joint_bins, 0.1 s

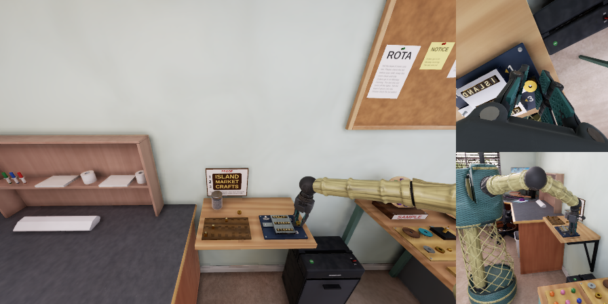R joints 132 74 27 106 -85 -65 -97, 622 -565 45, -1 1 -100, -85 -53 0, 24. Torso joints 716. Base. Camera 139 -25 729, 88 -24 -41, -26 -96 0

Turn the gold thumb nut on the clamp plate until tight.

131 129 125 129 127 129 167 0 128 128 128 128
